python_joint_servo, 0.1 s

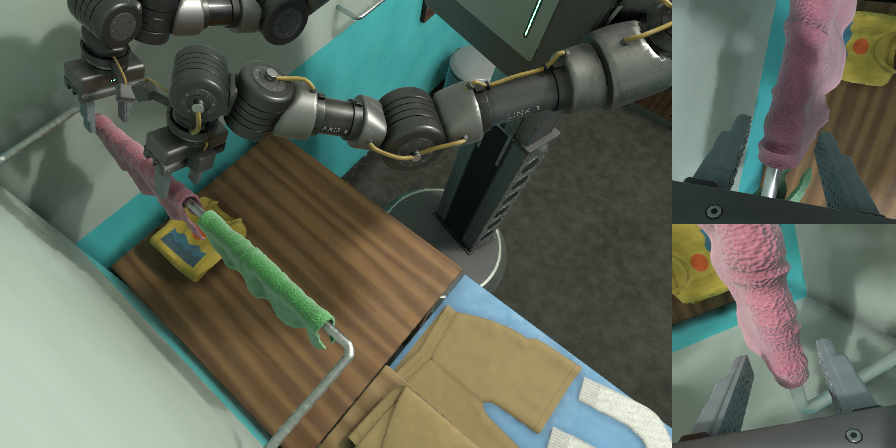R joints 68 0 -2 54 -17 -98 -84, 793 -240 1260, 41 -7 -91, 89 23 38, 52. L joints 67 -22 -14 51 -2 -95 -49, 741 -43 1263, 42 -10 -90, -89 -24 -39, 52. Torso joints 945. Base. Camera 733 437 1882, -23 -39 -89, -84 54 -2
right.servo_j([1.183, -0.002, -0.042, 0.945, -0.301, -1.715, -1.475])
right.gripper.move(0.052)
left.servo_j([1.174, -0.378, -0.253, 0.895, -0.033, -1.658, -0.859])
left.gripper.move(0.052)
torso.move(0.945)
base.move(0.000, 0.000, 0.000)

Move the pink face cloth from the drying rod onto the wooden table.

right.servo_j([1.189, 0.002, -0.055, 0.901, -0.297, -1.682, -1.473])
left.servo_j([1.171, -0.375, -0.247, 0.869, -0.036, -1.634, -0.861])
